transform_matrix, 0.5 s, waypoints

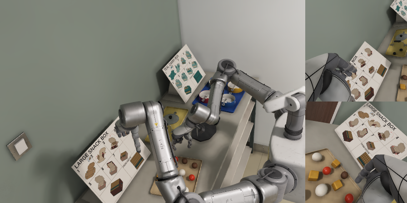R 553 49 945, 0 -1 -100, 87 48 -1, 37, tips 13 14 134, 16 88 135, 6 47 80, -11 44 72. L 603 351 1251, 0 -1 -100, -87 50 0, 104, tips 9 10 133, 25 -112 135, 6 -113 135, -11 -113 131. Base. Camera 36 987 1995, 47 -68 -56, -87 -47 -15
right matrix: -0.485 0.875 -0.004 0.553 0.875 0.485 -0.010 0.049 -0.007 -0.008 -1.000 0.945; gripper: 0.037; thumb: 0.013 0.014 0.134; index: 0.016 0.088 0.135; middle: 0.006 0.047 0.080; ring: -0.011 0.044 0.072
left matrix: -0.497 -0.868 0.001 0.603 -0.868 0.497 -0.006 0.351 0.005 -0.004 -1.000 1.251; gripper: 0.104; thumb: 0.009 0.010 0.133; index: 0.025 -0.112 0.135; middle: 0.006 -0.113 0.135; ring: -0.011 -0.113 0.131
base: 0.000 0.000 0.000

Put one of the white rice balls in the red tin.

right matrix: -0.564 0.826 -0.003 0.540 0.826 0.564 0.000 0.109 0.002 -0.002 -1.000 0.871; thumb: 0.012 0.014 0.134; index: 0.016 0.087 0.135; ring: -0.010 0.044 0.071
left matrix: -0.498 -0.867 0.001 0.603 -0.867 0.497 -0.006 0.351 0.005 -0.004 -1.000 1.251
